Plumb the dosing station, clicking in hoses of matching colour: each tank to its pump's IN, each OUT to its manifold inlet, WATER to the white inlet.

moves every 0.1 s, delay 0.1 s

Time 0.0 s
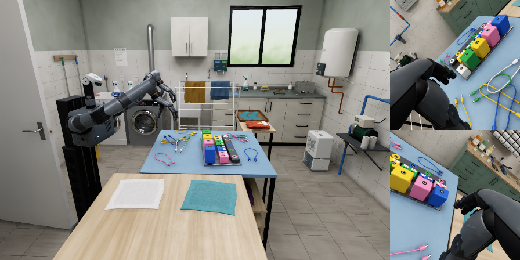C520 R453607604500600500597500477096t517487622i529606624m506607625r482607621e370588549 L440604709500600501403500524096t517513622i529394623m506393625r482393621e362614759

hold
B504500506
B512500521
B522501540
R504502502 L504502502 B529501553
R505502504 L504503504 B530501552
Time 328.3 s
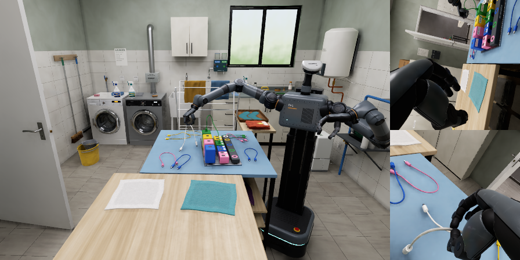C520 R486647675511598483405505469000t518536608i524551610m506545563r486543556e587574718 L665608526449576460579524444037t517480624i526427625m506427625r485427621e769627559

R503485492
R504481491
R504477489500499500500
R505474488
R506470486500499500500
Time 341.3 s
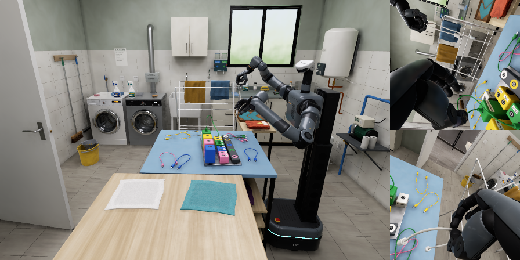C520 R591576723499600495407501537000t518536608i524551610m506545563r486543556e664566785 L575609634440576525490524403037t517480624i526427625m506427625r485427621e654628558

R498503487 L517524535
R497504482501499500500 L520527540500499500500
R497505478501498500500 L520528542500499500500e499511507
R496507474501498500500 L520529542501499499500
R495508471500498500500 L521529543501499499500
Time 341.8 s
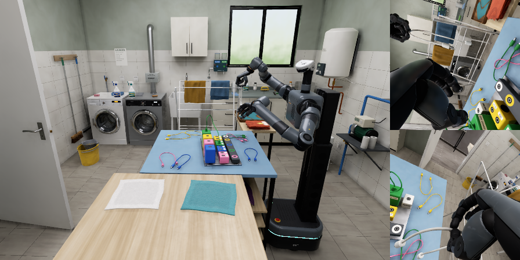C520 R590578715499600497406500535000t518536608i524551610m506545563r486543556e658566781 L584621653439576523492523403037t517480624i526427625m506427625r485427621e655632560

R495510467500497500500 L521529542500499500500
R496513465501497500500 L521529541500499500500
R495517465501497500500 L520528538
R495521465501497500500e482500481 L518528535
R495524469501497500500 L516528530500500500500
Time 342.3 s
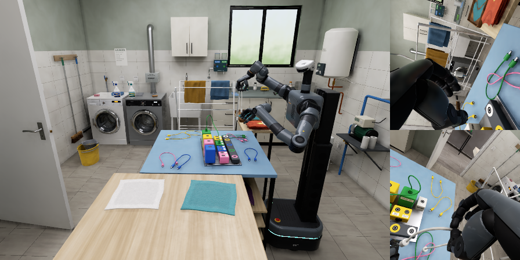C520 R587584697500600498405500530000t518536608i524551610m506545563r486543556e646566771 L595637675439576522495524403037t517480624i526427625m506427625r485427621e651638567

R496525473 L514525524
R497527478500498500500 L511520517
R498528483 L507514511
R499527488500499500500 L504507505
R499526491
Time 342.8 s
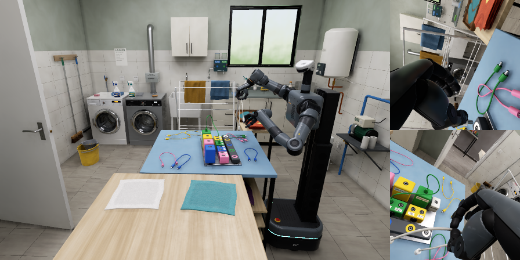C520 R585599684500600500404500527000t518536608i524551610m506545563r486543556e639569763 L601649687439576522495524403037t517480624i526427625m506427625r485427621e651646574

R500524494
R500522497
R500518499
R500515500
R500512500e500502501
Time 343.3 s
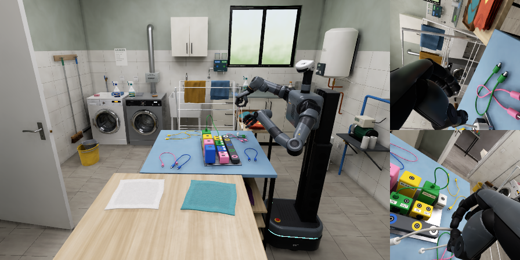C520 R585611681500600500403500526000t518536608i524551610m506545563r486543556e636575763 L601649687439576522495524403037t517480624i526427625m506427625r485427621e651646574

R500508500
R501503500
R501501500
hold
hold
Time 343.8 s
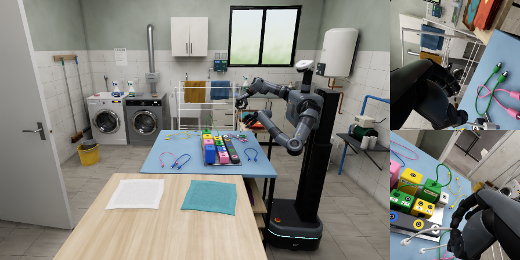C520 R585615681500600500403500526000t518536608i524551610m506545563r486543556e636575763 L601649687439576522495524403037t517480624i526427625m506427625r485427621e651646574

hold
hold
hold
hold
hold
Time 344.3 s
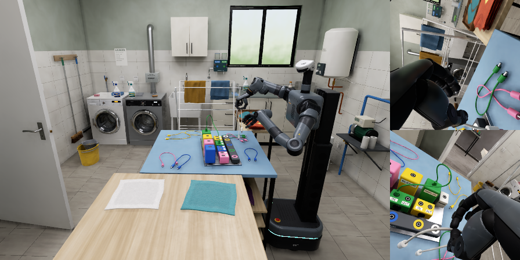C520 R585615681500600500403500526000t518536608i524551610m506545563r486543556e636576763 L601649687439576522495524403037t517480624i526427625m506427625r485427621e651646574

hold
hold
hold
hold
hold
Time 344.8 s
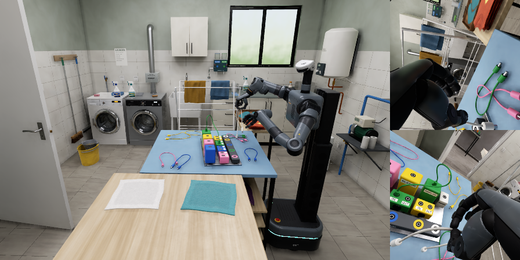C520 R585615681500600500403500526000t518536608i524551610m506545563r486543556e636576763 L601649687439576522495524403037t517480624i526427625m506427625r485427621e651646574

hold
hold
hold
hold
hold
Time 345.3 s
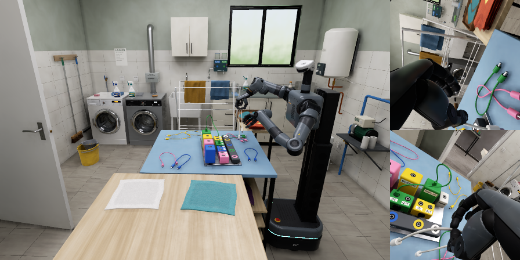C520 R585615681500600500403500526000t518536608i524551610m506545563r486543556e636576763 L601649687439576522495524403037t517480624i526427625m506427625r485427621e651646574

hold
hold
hold
hold
hold
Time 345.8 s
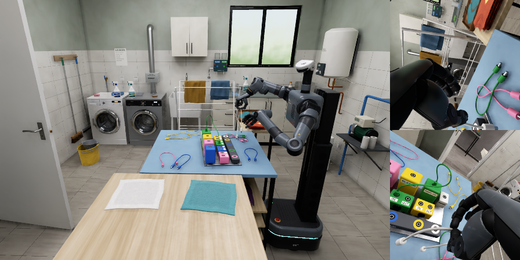C520 R585615681500600500403500526000t518536608i524551610m506545563r486543556e636576763 L601649687439576522495524403037t517480624i526427625m506427625r485427621e651646574

hold
hold
hold
hold
hold
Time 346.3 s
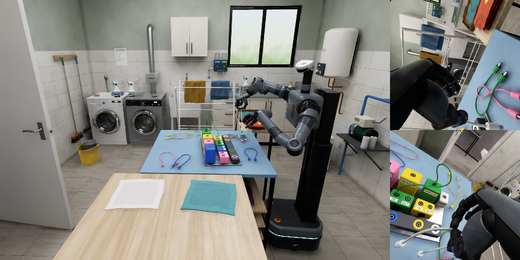C520 R585615681500600500403500526000t518536608i524551610m506545563r486543556e636576763 L601649687439576522495524403037t517480624i526427625m506427625r485427621e651646574

hold
hold
hold
hold
hold
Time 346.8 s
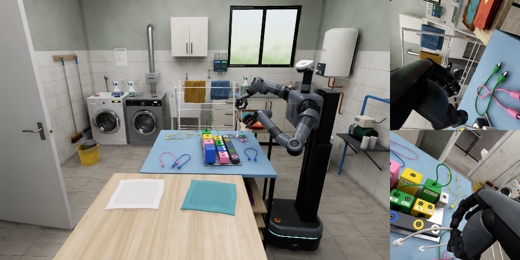C520 R585615681500600500403500526000t518536608i524551610m506545563r486543556e636576763 L601649687439576522495524403037t517480624i526427625m506427625r485427621e651646574

hold
hold
hold
hold
hold
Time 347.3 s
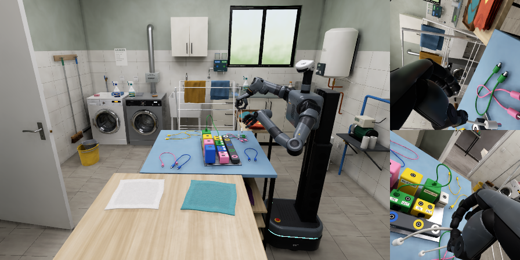C520 R585615681500600500403500526000t518536608i524551610m506545563r486543556e636576763 L601649687439576522495524403037t517480624i526427625m506427625r485427621e651646574

hold
hold
hold
hold
hold
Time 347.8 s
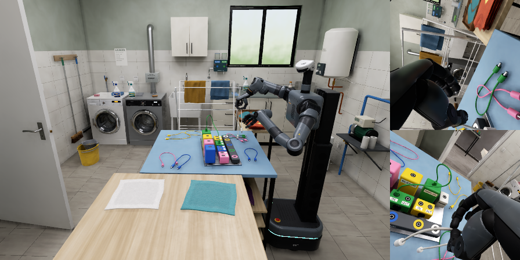C520 R585615681500600500403500526000t518536608i524551610m506545563r486543556e636576763 L601649687439576522495524403037t517480624i526427625m506427625r485427621e651646574

hold
hold
hold
hold
hold
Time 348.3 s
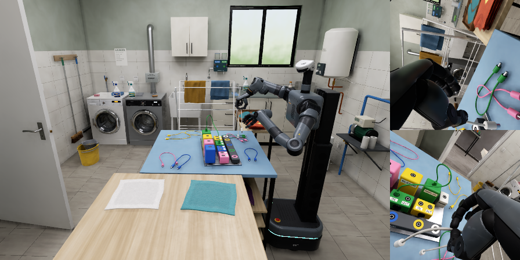C520 R585615681500600500403500526000t518536608i524551610m506545563r486543556e636576763 L601649687439576522495524403037t517480624i526427625m506427625r485427621e651646574

hold
hold
hold
hold
hold
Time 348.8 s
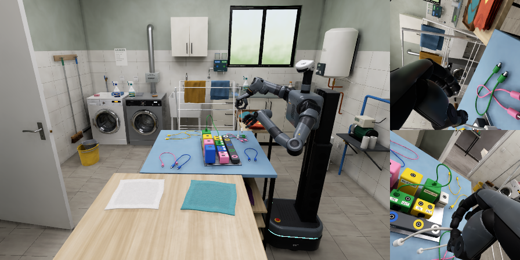C520 R585615681500600500403500526000t518536608i524551610m506545563r486543556e636576763 L601649687439576522495524403037t517480624i526427625m506427625r485427621e651646574

hold
hold
hold
hold
hold
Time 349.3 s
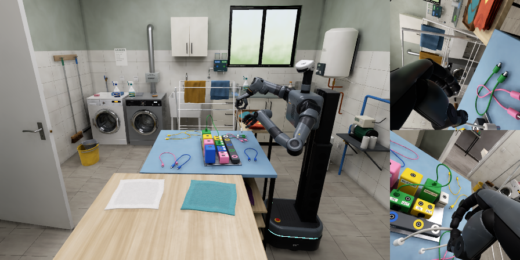C520 R585615681500600500403500526000t518536608i524551610m506545563r486543556e636576763 L601649687439576522495524403037t517480624i526427625m506427625r485427621e651646574

hold
hold
hold
hold
hold
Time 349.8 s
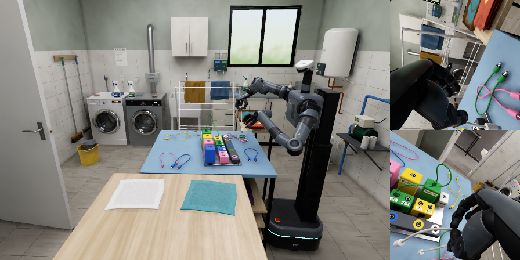C520 R585615681500600500403500526000t518536608i524551610m506545563r486543556e636576763 L601649687439576522495524403037t517480624i526427625m506427625r485427621e651646574

hold
hold
hold
hold
hold
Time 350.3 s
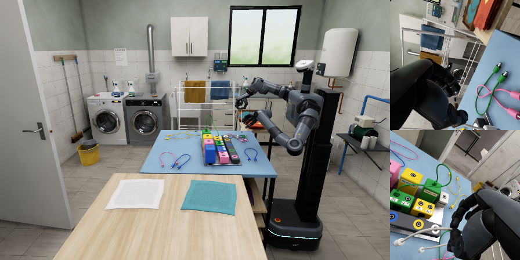C520 R585615681500600500403500526000t518536608i524551610m506545563r486543556e636576763 L601649687439576522495524403037t517480624i526427625m506427625r485427621e651646574

hold
hold
hold
hold
hold
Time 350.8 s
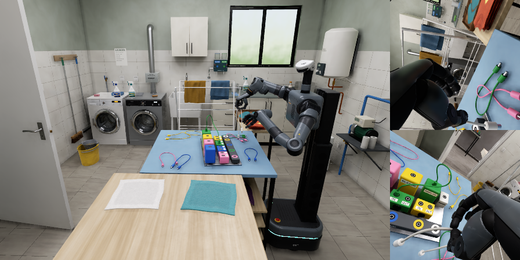C520 R585615681500600500403500526000t518536608i524551610m506545563r486543556e636576763 L601649687439576522495524403037t517480624i526427625m506427625r485427621e651646574

L496514495501503503500t500501500i500498500m500498500r500498500
L493527490501508506500t500502500m500497500r500497500
L491533487501509507500t500503500i500497500m500496500r500496500
L489531488501508507500m500498500r500498500e509486482
L486525492501506506500t500502500i500498500m500498500r500498500e501488489
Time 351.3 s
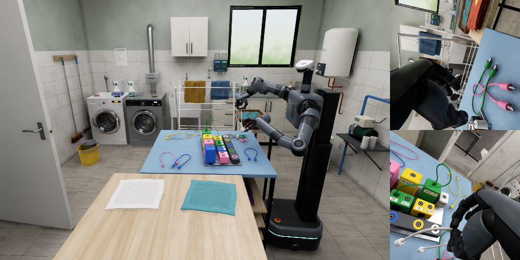C520 R585615681500600500403500526000t518536608i524551610m506545563r486543556e636576763 L599659684436572529484524404041t517482624i526425625m506424625r485424621e657644568

L483517497500504504500t500498500i500502500m500503500r500503500
L481510501500502502500t500492499i500504499m500502499
L480505502t500497500i500502500m500502500r500502500
L485502501t500495500i500505500m500505500r500505500
L490500501
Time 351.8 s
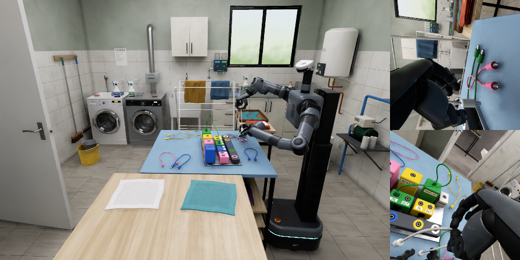C520 R585615681500600500403500526000t518536608i524551610m506545563r486543556e636575763 L590667682434567534476524406036t517478623i526426624m506425624r485426621e655641567

L495500501t500501500i500502500m500502500r500504500
Lt500492498i500504499m500502499
Lt500499500i500501500m500502500
Lt501491498i500505499m500503499
Lt501485496i499509498m500505499
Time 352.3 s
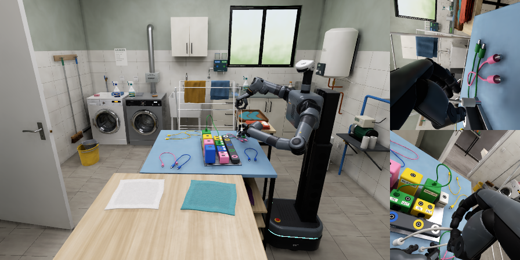C520 R585615681500600500403500526000t518536608i524551610m506545563r486543556e636575763 L587667683434567534475524406026t517473623i526431624m506430624r485430621e653642568

Lt500503500i500499500m500500501
R500500500 Lt499508502m500498501
hold
Li500498501m500499500
hold
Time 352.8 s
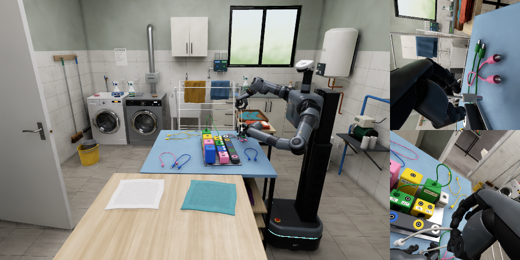C520 R585615681500600500403500526000t518536608i524551610m506545563r486543556e636576763 L587667683434567534476524406027t517474623i526431624m506431625r485430621e653642568

hold
hold
L500500500t500499500i500501500m500501500r500501500
L499501500t500496500i500504500m500503500r500502500
Lt500494500i499506500m500505500r500504500
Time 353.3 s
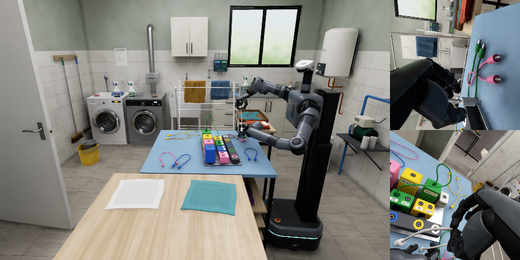C520 R585615681500600500403500526000t518536608i524551610m506545563r486543556e636576763 L587667683434567534476524406028t516475624i526431625m506431625r485431621e653642568

Li499506500m500505500r500504500
Lt500495500i499506500m500505500r500504500
Lt500496500i499506500m500505500r500504500
Lt500496500i499506500m500505500r500504500
Lt500496500i499506500m500505500r500504500
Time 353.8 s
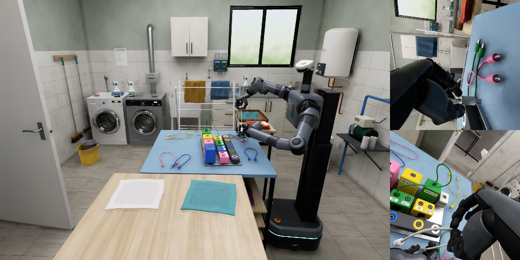C520 R585615681500600500403500526000t518536608i524551610m506545563r486543556e636576763 L587668683434567534476524406013t517468624i525440625m506438625r486436621e653642568

Lt500495500i499507500m500505500r500505500
Lt500495500i499507500m500506500r500505500
Lt500495500i499508499m500506500r500505500
Lt500494500i500503499m500506500r500505500
Lt500492499m500507499r500505500
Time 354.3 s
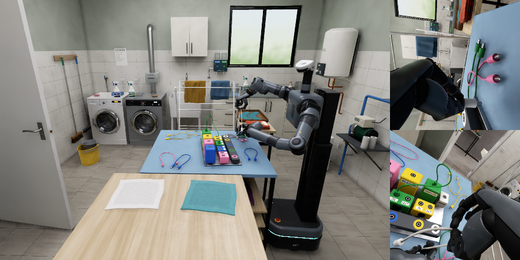C520 R585615681500600500403500526000t518536608i524551610m506545563r486543556e636576763 L587668683434567534476524406001t516464624i524448625m506446625r487443621e653642568

Lt501492498i500504499m500503499r501507500
Lt502484495i499509497m500505497r501506500
Lt503477492i499514495m500507496
Lt503479492i499512495
Lt503482493i499509496m500506497
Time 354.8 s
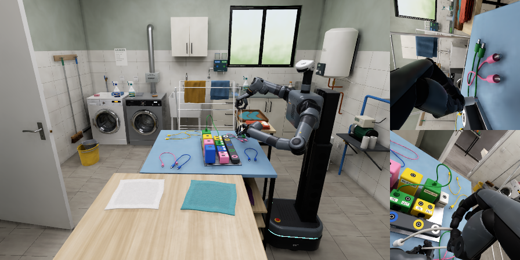C520 R585615681500600500403500526000t518536608i524551610m506545563r486543556e636576763 L587668683434567534476524406000t515461625i524452624m506448625r487452621e653642568

hold
Lt503481493
Lm500506497
hold
R500499500 L500499500
R499495500t500508496i499493495 L499494501
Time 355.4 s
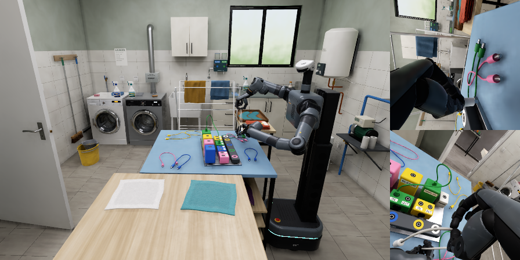C520 R585615681500600500403500526000t518536608i524551610m506545563r486543556e636576763 L587668683434567534476524406000t515462624i524452624m506449625r487452621e653642568

R496490500500500502500t500507496 L497488503499499499500
R490483501500500504500 L492478507497496496500
R483478503501500506500 L485470512495494493500
R474479506501500507500t500507497 L476470515493492491500t503480493i499510496
R466484507500500508500 L469475516492491491500
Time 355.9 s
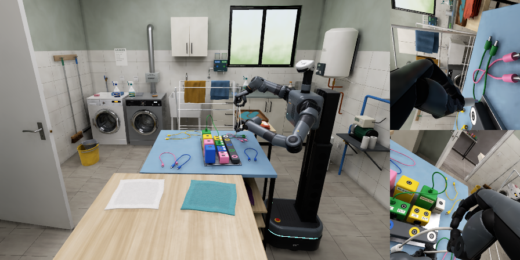C520 R581608681494600501404494526000t518536608i524551610m506545563r486543556e636573762 L583659685436572528482521404000t515462624i524452624m506449625r487452621e646639572

R459492505500500508500e497500495 L462481514494493493500t503479493m500507497
R455499502500500508500t500508496m500500501e494502491 L457488511496495495500t504477491i499511495
R452503498500500509500t501509495i500492494e490507486 L453493507498497497500t504477491m500508497
R449506495501500509500t501510495i499491494e488510483 L452496504
R449508495501499509500t501511495i499490493e488510481 L452499502500499500500
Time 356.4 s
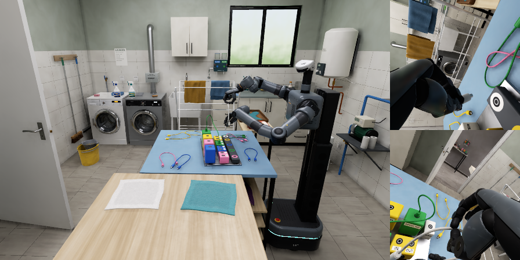C520 R558605683480598501405481526000t518536608i524551610m506545563r486543556e633574757 L562651691443581512496512401000t514460624i523454624m506449625r487452621e628632588

R450508496500499509500t501512494i499489492e489511481 L452500502m500507496
R452505500500500510500t501513493i499488491e490510481 L452500503
R454503504500500510500e492509483 L452500504
R457503505500500509500i499488492 L455501504
R462504504500500508500 L460502503
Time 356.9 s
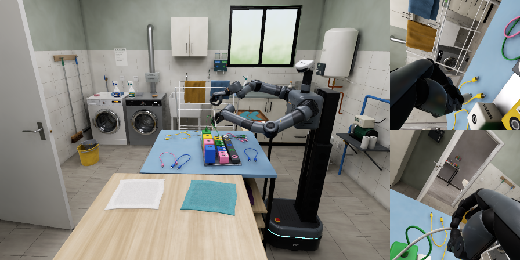C520 R530607681465594502410465525000t518536608i524551610m506545564r486543556e627579746 L535651693444582512496512401000t514459624i523453624m506449625r487452621e620627604

R472504501500500506500 L471503502
R484504500500500504500 L482503500
R494502500 L492502499
R499500500t501511495i499490493
Rt500508496i499493495m500500499
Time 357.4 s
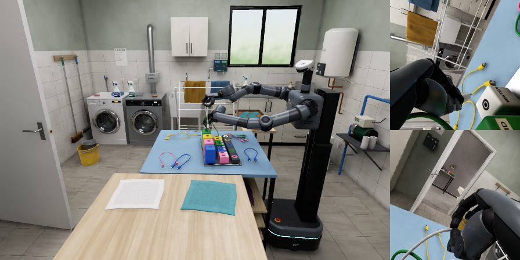C520 R517609682457590503413458525000t518536608i524551610m506545564r486543556e625583740 L522652694444582512496512401000t514459624i523453624m506449625r487452621e617621617

Rt500506497i499494496
hold
hold
hold
hold
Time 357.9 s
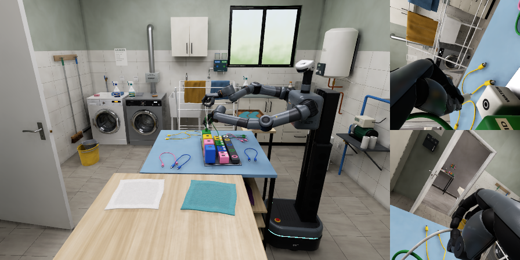C520 R517609682457590503413457525000t518536608i524551610m506545563r486543556e625583740 L522652694443582512496512401000t514459624i523453624m506449625r487452621e617622616

hold
hold
hold
hold
L500501500495500499500
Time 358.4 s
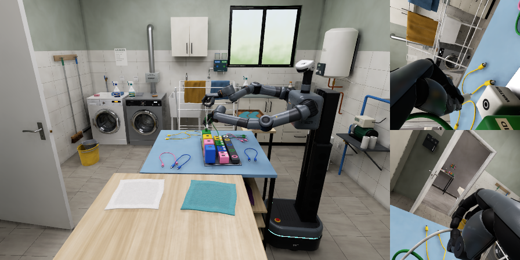C520 R517609682457590503413457525000t518536608i524551610m506545563r486543556e625583740 L522652694443582512496512401000t514459624i523453624m506449625r487452621e617622616

L500503499489500498500
L500504499487500498500
L500504499487500497500
L500504499487500497500
L500504499488500497500
